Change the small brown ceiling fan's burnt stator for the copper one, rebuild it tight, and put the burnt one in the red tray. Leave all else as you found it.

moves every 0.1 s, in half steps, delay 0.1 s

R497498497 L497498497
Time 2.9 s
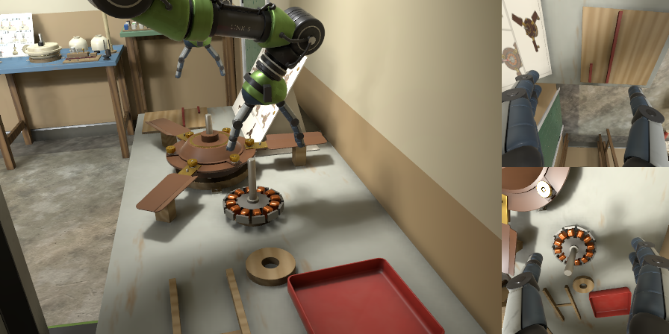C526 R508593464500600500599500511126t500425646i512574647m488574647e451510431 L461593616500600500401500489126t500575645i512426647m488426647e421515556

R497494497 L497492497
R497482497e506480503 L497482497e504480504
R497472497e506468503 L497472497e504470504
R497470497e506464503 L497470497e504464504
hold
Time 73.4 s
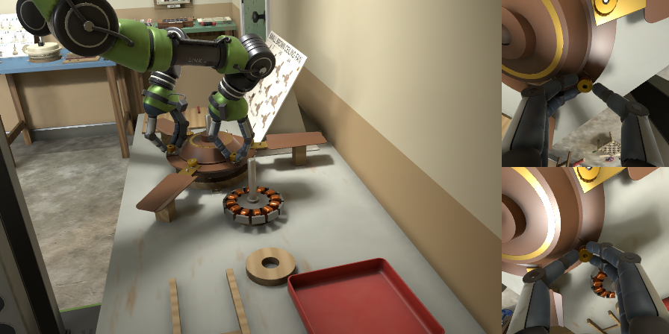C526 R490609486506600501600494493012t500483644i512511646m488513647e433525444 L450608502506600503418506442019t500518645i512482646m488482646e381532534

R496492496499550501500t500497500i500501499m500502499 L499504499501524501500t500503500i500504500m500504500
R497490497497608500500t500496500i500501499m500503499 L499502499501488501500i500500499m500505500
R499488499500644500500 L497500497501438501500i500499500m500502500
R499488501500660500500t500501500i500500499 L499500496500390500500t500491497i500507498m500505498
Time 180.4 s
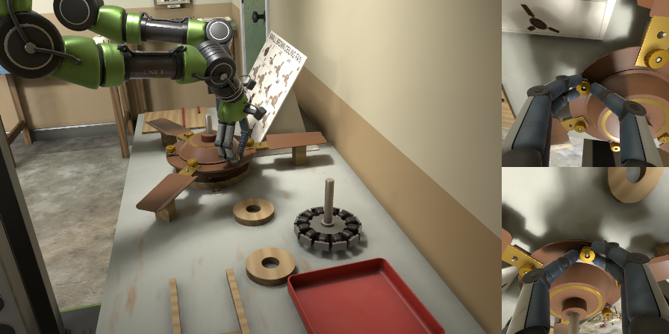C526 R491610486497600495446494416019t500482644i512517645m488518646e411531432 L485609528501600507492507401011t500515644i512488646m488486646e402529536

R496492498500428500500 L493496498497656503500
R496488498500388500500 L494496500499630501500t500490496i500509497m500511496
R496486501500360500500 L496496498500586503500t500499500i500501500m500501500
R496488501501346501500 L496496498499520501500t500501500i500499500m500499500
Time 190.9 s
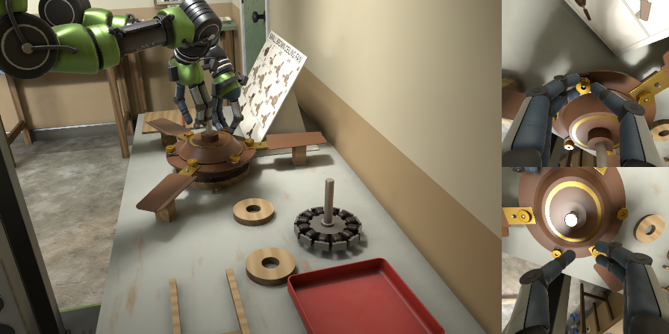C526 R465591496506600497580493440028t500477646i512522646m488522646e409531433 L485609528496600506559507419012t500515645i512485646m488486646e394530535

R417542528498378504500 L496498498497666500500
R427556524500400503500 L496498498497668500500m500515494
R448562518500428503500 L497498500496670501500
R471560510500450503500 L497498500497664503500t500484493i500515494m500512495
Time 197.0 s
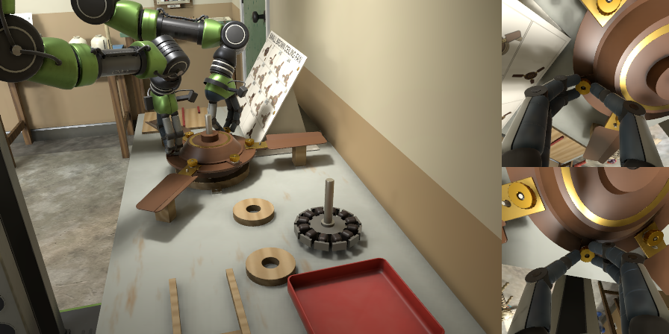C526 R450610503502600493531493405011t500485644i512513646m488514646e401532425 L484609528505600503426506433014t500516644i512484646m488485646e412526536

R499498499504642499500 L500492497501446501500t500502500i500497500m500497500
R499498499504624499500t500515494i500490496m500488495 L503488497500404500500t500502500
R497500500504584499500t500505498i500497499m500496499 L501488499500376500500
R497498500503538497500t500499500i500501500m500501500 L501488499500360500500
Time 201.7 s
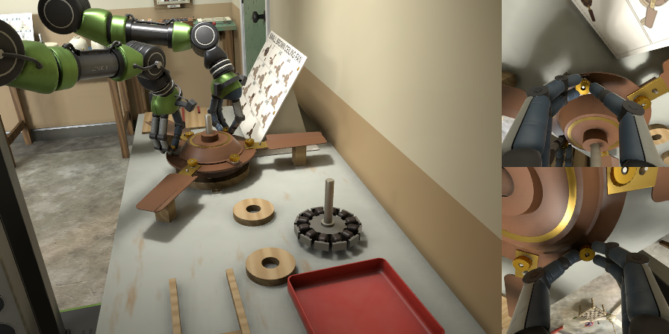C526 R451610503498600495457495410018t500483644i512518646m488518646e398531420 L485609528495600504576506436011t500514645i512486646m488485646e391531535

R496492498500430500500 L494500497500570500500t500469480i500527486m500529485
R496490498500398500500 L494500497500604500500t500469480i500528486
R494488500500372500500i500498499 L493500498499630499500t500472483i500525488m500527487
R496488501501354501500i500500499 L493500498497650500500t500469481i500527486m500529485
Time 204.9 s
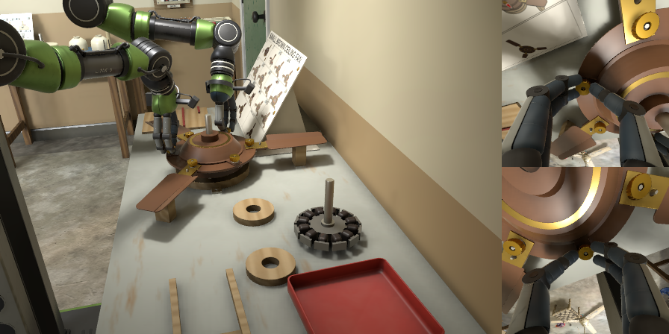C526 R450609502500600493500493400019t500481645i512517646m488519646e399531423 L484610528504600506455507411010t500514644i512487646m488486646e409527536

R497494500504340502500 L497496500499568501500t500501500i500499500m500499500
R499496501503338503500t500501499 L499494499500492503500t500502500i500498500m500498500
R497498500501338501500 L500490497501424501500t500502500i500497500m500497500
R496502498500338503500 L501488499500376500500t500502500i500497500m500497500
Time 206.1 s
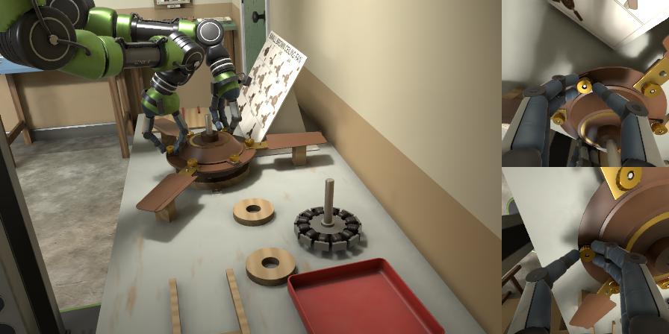C526 R449610502505600501600495508015t500485646i512517647m488518647e411530438 L485609528495600504569507428017t500518645i512483647m488484647e391531535

R500500503500652500500t500527483i500475488m500474488 L500504497500486497500t500497499i500503499m500504499
R501498501501662501500t500527484m500475488 L499502499501532499500t500484493i500513495m500515494
R500498500503666500500t500529482i500475488m500472487 L497502497501584499500t500472484i500523489m500524488
R500498500503666500500t500530481i500475487m500471485 L497500497500628500500t500467479i500528485m500529484
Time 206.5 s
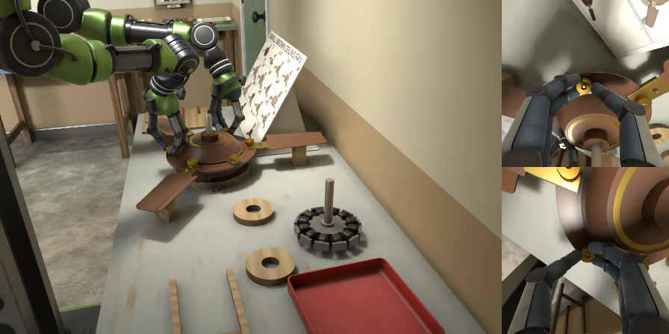C526 R450610503505600495577493436010t500487644i512513645m488515646e405531430 L485609528496600504572506430012t500515645i512485646m488486647e392531535

R501498499503662500500m500471486 L496500498500650500500t500470482i500526487m500526487
R499498499503652500500t500531481m500472486 L496498498497652500500t500469481i500528486m500526487
R499498499504642499500 L496498498497644500500
R499498499503626497500t500524487i500481492m500478491 L497498500497636500500
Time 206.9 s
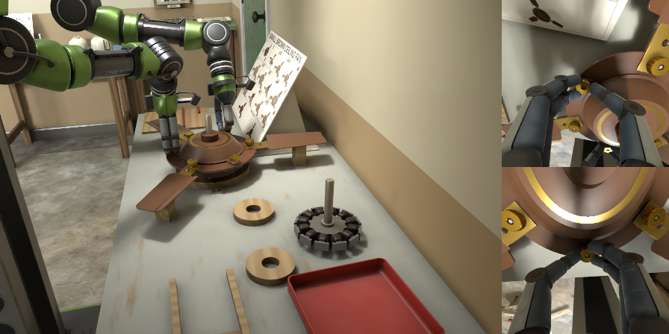C526 R451610503500600493503493400010t500486644i512512645m488514646e399531423 L484610528500600507505507400010t500514644i512485646m488488646e402529536

R497496500503588497500t500509497i500493498m500492498 L497498500499642501500
R494496500503542497500t500499500i500501500m500501500 L497498500499644501500t500476487i500522490m500520491
R494494500501484499500t500498500i500502500m500502500 L499498499499612501500t500491496i500508497m500507497
R494492500501436499500t500498499i500502499m500503499 Lt500501500i500499500m500499500
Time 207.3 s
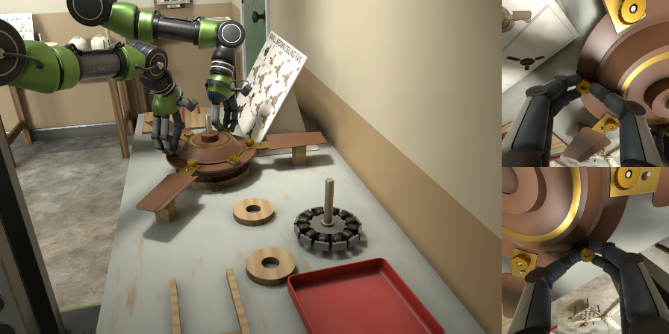C526 R451610502498600495460494409014t500484645i512514646m488516647e398531420 L484610528505600505437507423010t500514644i512485646m488487646e411526536

R494490500500398500500t500499499 L500496497499510501500t500502500i500498500m500498500
R494488500500372500500i500501499m500502500 L502492496499446501500t500503500i500497500m500498500
R496490501503354500500 L502488496500394500500i500497500
R496492501504344502500 L502486496500360500500i500498500m500499499
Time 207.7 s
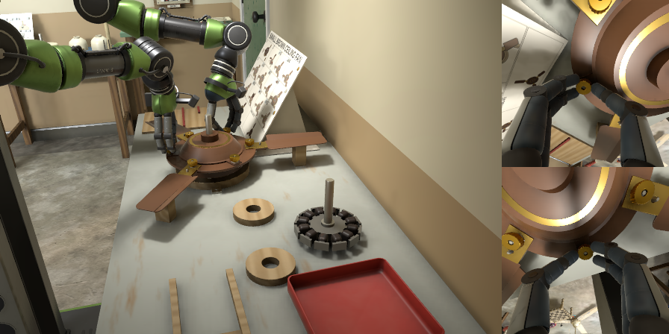C526 R450609502501600493509493401019t500481644i512516645m488518646e400531423 L484609528504600504434506425018t500518644i512482646m488483647e410526536

R496496501504338502500 L500486497500346500500m500500499
R497496500501338501500 L500492497497340500500t500499500
R497500500501338501500t500499501i500502501m500501500 L500498500497338500500
R497504497499338501500t500498501i500503501m500502500 L500506500499338499500t500501500i500499500m500498500
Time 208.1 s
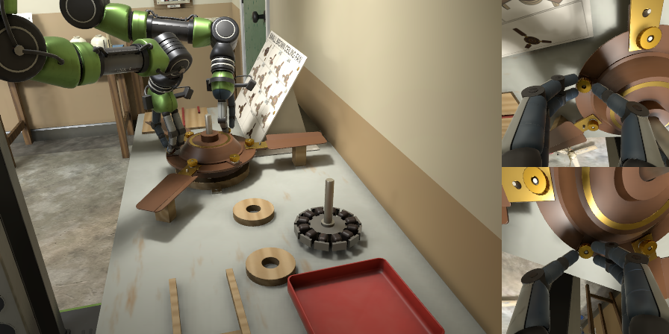C526 R450608502506600497581494441019t500482644i512517645m488518646e406531431 L485608528499600507508507401019t500518644i512481646m488483646e399530536

R497508497498356504500t500501501i500498501m500496500 L501508499499354499500t500499501i500505500m500503500
R497508497497398503500t500502501m500496501 L501508499499398496500i500505500
R497506497497442503500t500503501i500496501 L501506499499442496500t500498501
R497502497499472501500t500504501i500500501m500501500 L500504497500474497500t500497501i500499500m500499501
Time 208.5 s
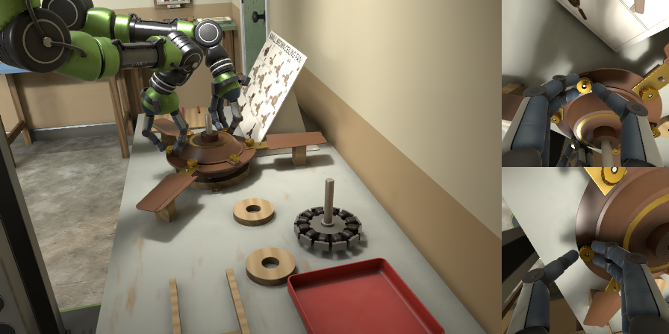C526 R450610502506600501599494508018t500482645i512517647m488517647e412530438 L485609528495600504572506431016t500517645i512484647m488484646e391531535

R499502499500506500500t500505500i500500499 L499502499501506499500t500501500i500501500
R500500500500558500500t500503500i500500499 L497502497501558499500t500490496i500510497m500509497
R501500501499608499500t500510495i500488496m500488496 L496502498500608500500t500477488i500521491m500520491
R500500503500642500500t500523487i500478491m500478491 L494500497500644500500t500472484i500524489m500523489
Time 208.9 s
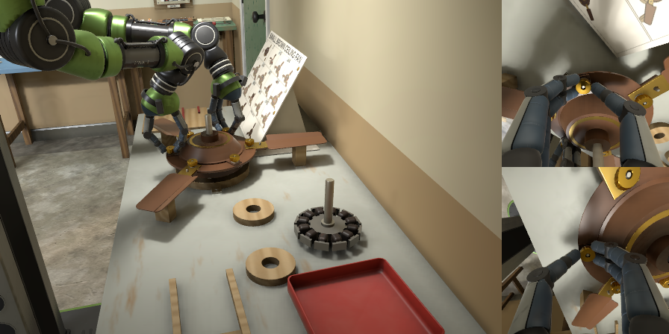C526 R449610502505600500600495501015t500485646i512517647m488518647e411531437 L485610528496600505566506426013t500515645i512485646m488485646e393531535

R500500503500658500500t500534478i500470486m500471486 L496498498499660499500t500474485m500519491
R499498501501664501500i500473486 L496498498497666500500t500472483i500525488m500521490
R500498500501666501500i500475487 L496498498497668500500t500469481i500527486m500523489
R500498497503664500500m500472486 L497498500499666501500
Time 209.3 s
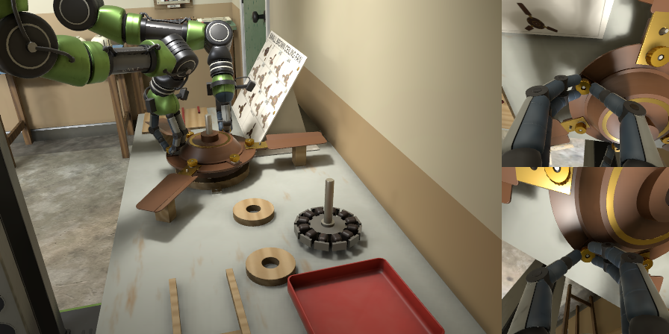C526 R450610503504600495569493428010t500487644i512512646m488515646e404532429 L484610528501600507490507401010t500514643i512486646m488487645e404528536

R500498497501658499500 L497496500499648501500t500479489i500519492m500516493
R499498499501648499500 L497496500498604504500t500495498i500505499m500504499
R497498497504638499500 L499496499500556503500t500501500i500499500m500499500
R496496498504608499500t500518492i500487495m500485495 L500496497500522503500t500502500i500498500m500498500
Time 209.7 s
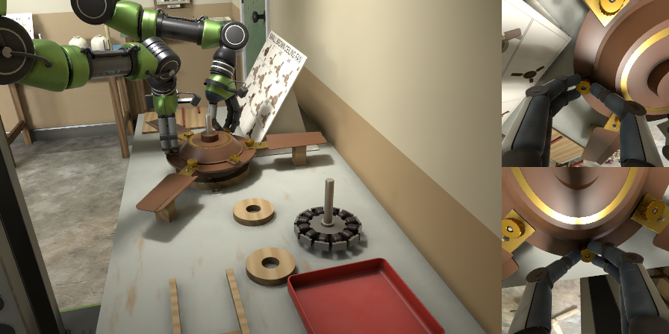C526 R451610503499600492494492400010t500487644i512512646m488515646e399531422 L484610529505600503427506432012t500515644i512485646m488486646e412526536

R496496498506568497500t500499500i500499500m500499500 Lt500502500i500497500m500498500
R494498500503532497500t500499500i500501500m500501500
Rt500498500i500502500m500502500
Rt500498499i500503499m500503499 Lm500501499
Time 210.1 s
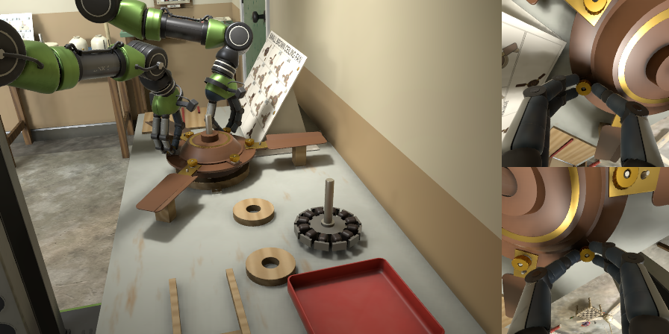C526 R451610502498600495458495409015t500483645i512515647m488517647e398531420 L484610528505600503423506436018t500518644i512482647m488482646e413525535

Lt500499500
hold
Lm500502499
Lm500502499
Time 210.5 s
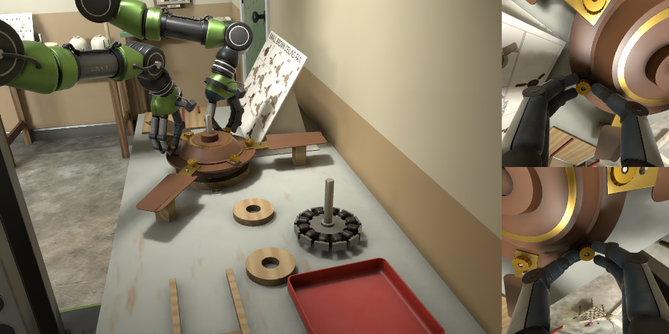C526 R450610503498600495457495410020t500482644i512518646m488519646e398531420 L484610528504600503423505436018t500517644i512482647m488482646e413525535

R497496500500480500500 L499496499500476500500
R496492498500446500500 L499492499500434500500m500502499
R496490498500412500500 L500490497501392499500m500503499
R497488500500388500500 L500488497500362500500t500499499
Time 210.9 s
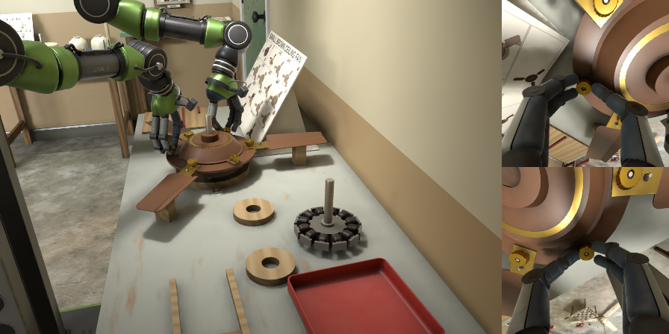C526 R450609502499600494476494403020t500481644i512518646m488520646e398531420 L484609528503600505442506419018t500517644i512482647m488483645e410526536

R496492501501376501500 L501488499500348500500
R497498503501370501500 L500492500499342499500
R497504503503382500500t500497501i500497501m500497501 L500498500499338499500
R497506503503414500500 L500506500499338499500t500501501i500499500m500498501
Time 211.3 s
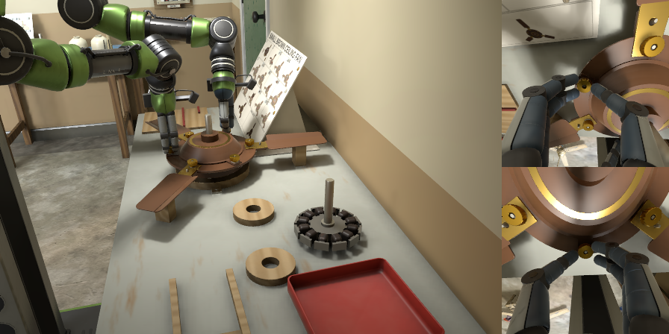C526 R450609502503600494540493409020t500481644i512517646m488519646e401532425 L485608528498600507519507402016t500517643i512482647m488485645e399529536

R497506500501450501500i500500501m500496500 L501508499497354497500t500503502i500505500m500501502
R497504500501476501500i500502500m500495500 L500510497499398496500t500505502
R499502499500502500500t500501500i500498499m500499500 L500506497499442496500i500505500m500500501
R500500500500540500500t500511496i500489496m500492497 L500504497500474497500t500498500i500503499m500503499
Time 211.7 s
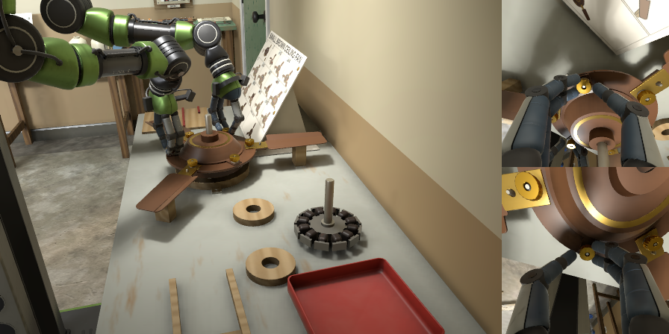C526 R450610503504600496559495420021t500479645i512518647m488516647e403532428 L485609528495600504574506433020t500521645i512484647m488483647e391531535

R501500501500576500500t500523490i500479492m500482492 L499502499501488499500t500482493i500513494m500514494
R501500501500602500500t500531482i500472486m500474486 Lt500470485i500523489m500524489
R499498501500612500500i500473487m500475487 Lt500469481i500527486m500527486
R499498501501616499500t500528484m500473486 Lt500471483
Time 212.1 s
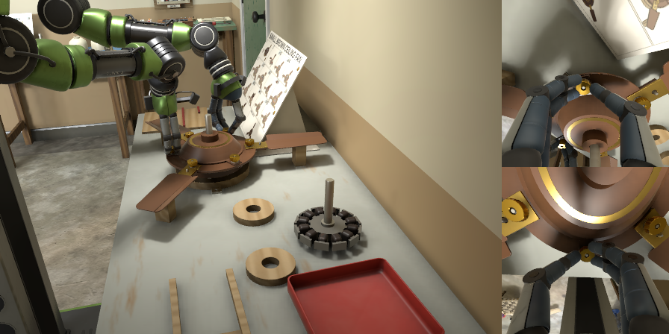C526 R451610503501600493519493402010t500486642i512511645m488514646e400531424 L485610529496600504578506437010t500514643i512487645m488485646e390531535

R497496500503606500500i500476488 Li500526487m500528486
R496496501504574499500 L497498497
R496496501504542499500m500472486
hold
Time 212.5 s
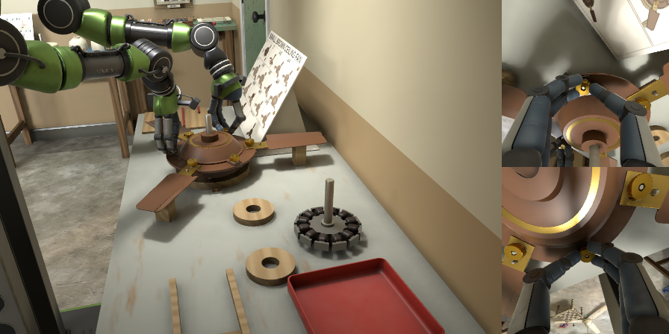C526 R451610502499600494475494403010t500486642i512511645m488515646e398531421 L485610529496600504578506437010t500514643i512487645m488485646e390531535

hold
hold
hold
Rt500517492i500486494m500482492 L496498496500550500500t500474485i500525488m500527487
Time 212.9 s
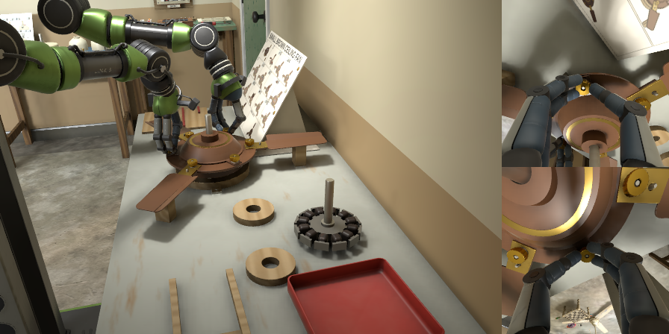C526 R451610502499600494473494404010t500486642i512511645m488515646e398531421 L485610529496600504578506437010t500514643i512487645m488485646e390531535

R493494501500500500500t500503499i500497499m500497499 L494500497500600500500t500477488i500522490m500524489
R493480501t500499500i500501500m500501500 L493500495500644500500t500478490i500521491m500522490
R497464497 L493498495497662500500t500480490i500519491m500521490
R516442482t500500499i500500499m500501499 L493498495497666500500t500480491i500518492m500520491
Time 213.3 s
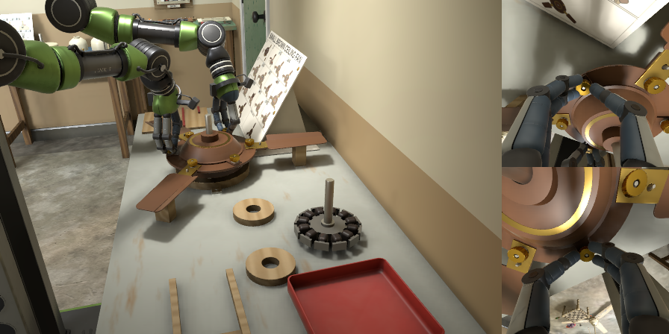C526 R451608502499600494473494404014t500484642i512514646m488517646e398531420 L485610528499600507529507405010t500515643i512488646m488486646e397530536

R542430463500504500500t500499500i500500499m500502500 L493498498496668501500t500481491i500517492
R573438438500508500500t500497502i500506501m500504501 L493498498497666503500i500517493m500519492
R594454419500510500500t500496503i500507501 L494498500498658504500t500486494i500513495m500514494
R607468406500510500500t500496502i500506501 L494498500498616504500t500495498i500504498m500505498
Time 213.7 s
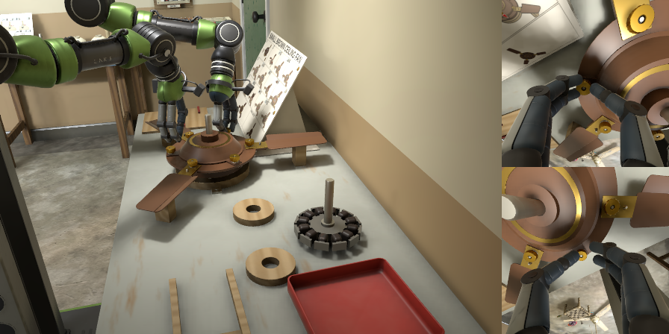C526 R459599495498600495471495405020t500481644i512517646m488519647e396531420 L484610528505600505445507417011t500515643i512487646m488486646e409527536

R611476402500510500500 L496498498497558503500t500501500i500499500m500499500
R614478403499512499500t500498501m500501500 L499494499499478501500t500502500i500498500m500498500
R616480401499512499500 L500490497500412500500t500502500i500498500m500498500
R614480400499512499500 L501488499500368500500
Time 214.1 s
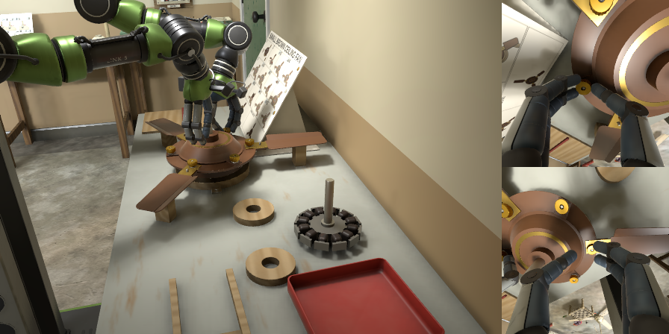C526 R477596480498600495465495407025t500478645i512520646m488521647e397531424 L484609528504600504436506423017t500518644i512485646m488483646e411526536

R616478401499512499500i500501500 L500486497500348500500
R614478400499510499500 L501490499499340499500
R614478400499510499500 L501494499499338499500
R616480401499510499500 L501502499499336499500t500500501i500497500m500498500
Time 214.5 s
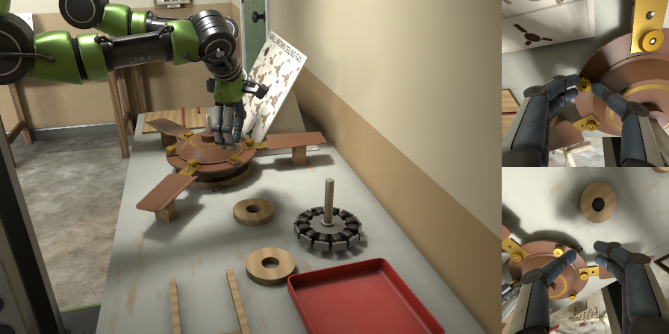C526 R495592465498600496460495409026t500478646i512521646m488521647e406531428 L485608528499600507513507401018t500518643i512484646m488483646e400529536

R616480401499512499500 L501508499497344497500t500500502i500503501m500503501
R616480401499512499500 L503508497499384496500t500499502
R614478400499512499500 L501506499499428496500t500497501m500505500
R614478400497512500500 L501504499t500495500i500500499m500506499
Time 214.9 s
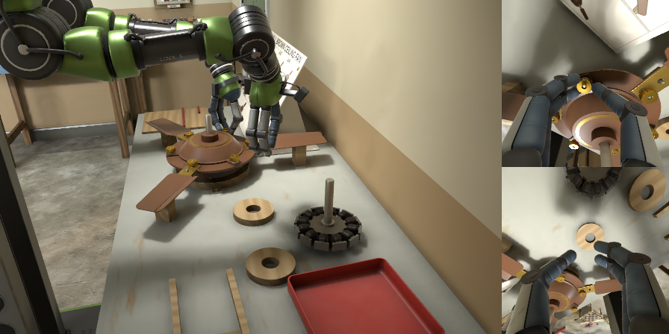C526 R513590450498600496454495411026t500478646i512521646m488521647e420530428 L485609528495600504573506432016t500517646i512484647m488484647e391531535

R613478401497512500500 L499502499500484497500t500495500m500501499
R611488402500510500500 Lt500495498i500506498m500505498
R603498411500510500500 Lt500488494i500514495m500512495
R576516432 Lt500480489i500520492m500519492
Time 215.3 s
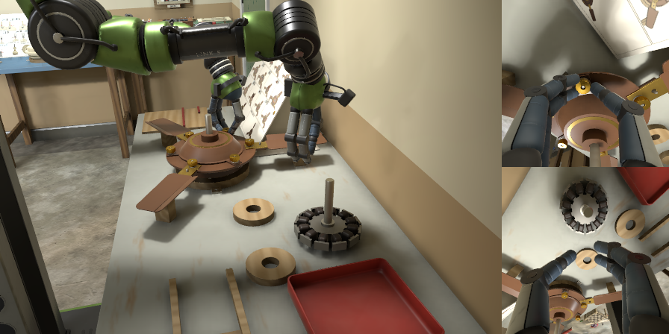C526 R531588435497600496449495414026t500478646i512521646m488521647e437525425 L485610528496600504577506437013t500515645i512484646m488484647e390531535

R544530459499504499500 Lt500479489i500521492m500520492
R518528481 Lt500480490i500520492
Lm500520492
R499506499
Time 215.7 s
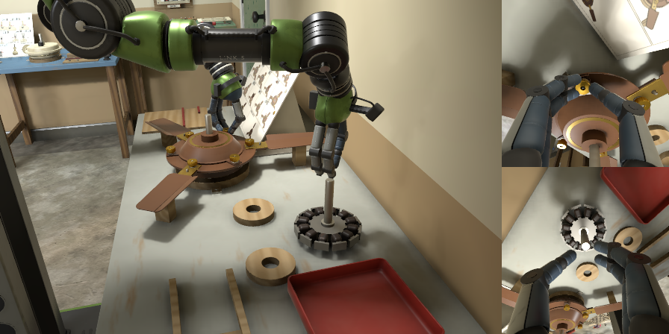C526 R537592430497600495447494415026t500478646i512521646m488521647e443522424 L485610528496600504578506437011t500514644i512486646m488485646e390531535

hold
hold
hold
R497512500t500501500m500499500 L496500498500550500500t500477488i500522490m500522490
R499530501i500499500 L494500497500600500500t500474486i500524489m500525489
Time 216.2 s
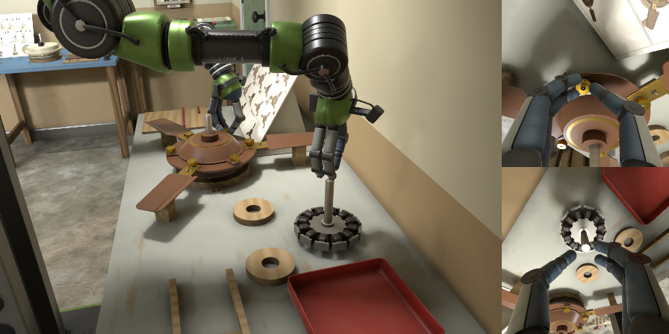C526 R537592430497600495447495415026t500478646i512521646m488521647e443522424 L485610528496600504577506437011t500514644i512486646m488485646e390531535

R499560501 L494500497500642500500t500474485i500525489m500525488
R500582500 L494500497499660501500t500473485i500524489
R499582501 L494500497497666500500
R497568500t500504500i500497500m500495500 L493498498496668501500
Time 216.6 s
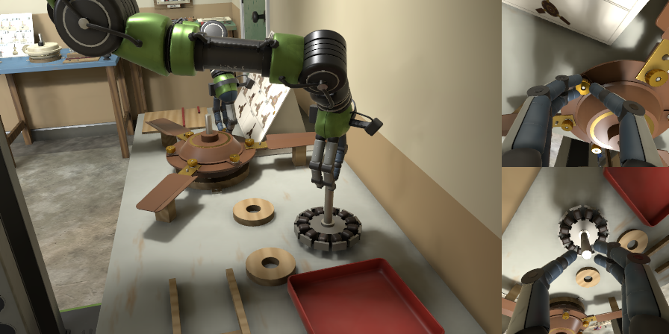C526 R537601430497600495447494415024t500479646i512520646m488520647e447520423 L485610528499600507518507402010t500514644i512487646m488486646e400529536

R497544500t500505500i500496500m500494500 L494498500497668503500
Rt500505500i500496500m500494500 L494498500497658503500t500479490i500518493m500519492
R497510500t500505500i500496500m500494500 L496498501499616501500t500493497i500506498m500507498
Rt500505500i500496500m500494500 L497498500499566501500t500501500i500499500m500499500
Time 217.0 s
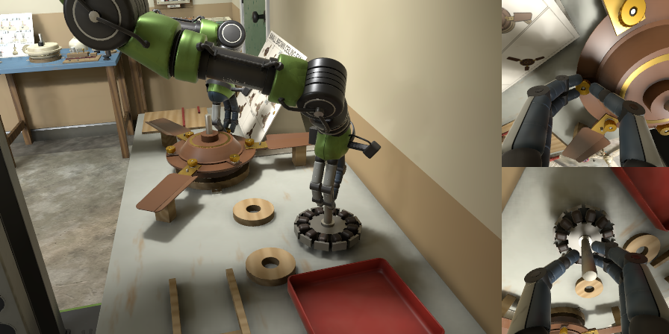C526 R537609430497600495447494415014t500484646i512516646m488514647e449519423 L484610528505600505437506423011t500514644i512487646m488485647e411526536

Rt500505500i500496500m500494500 Lt500502500i500498500m500498500
Rt500500499i500496500m500499499 Lt500503500i500498500m500497500
R497500500t500499500i500495500 Lt500503500i500497500m500497500
Rt500507497i500496498m500493497 Li500498499m500498499
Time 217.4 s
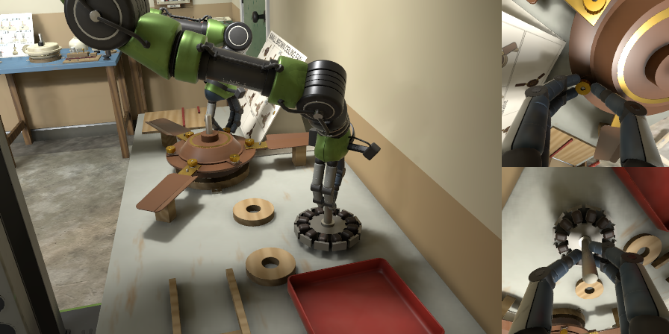C526 R537609430497600495447495415009t500486646i512513647m488512647e449519423 L484610528505600503423506436017t500517644i512483647m488482647e413525535

Rt500519492i500489495m500484494 Lt500501500
Rt500524488i500486493m500481492
hold
Rt500521489i500485493
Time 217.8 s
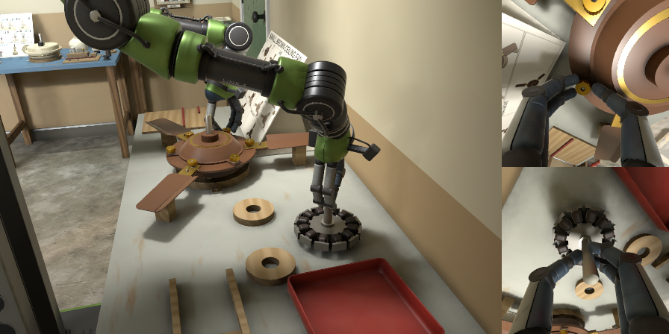C526 R537610430497600495447494415003t500489645i512511646m488509646e449519423 L484610528505600503423506436020t500518644i512482646m488480646e413525535

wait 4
R499496501
hold
hold
R499486501 L500494500500452500500
R499474501 L500490500500404500500
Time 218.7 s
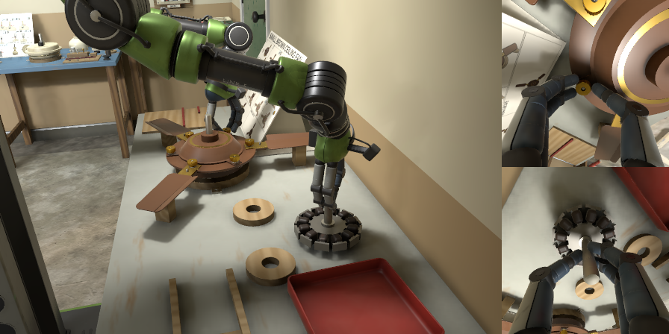C526 R537609430497600495447494415003t500489645i512511646m488509646e449519423 L484610528505600504425506434020t500518644i512482646m488480646e412526535

R499452501 L500488500500362500500
R499432499501502499500t500523488i500482491m500481491 L499488499500346500500
R499418482500510500500t500525485i500479489m500479489 L497490500499340499500i500499500
R499410460500520500500t500527483i500477487m500477487 L497494500499338499500t500501500i500498500
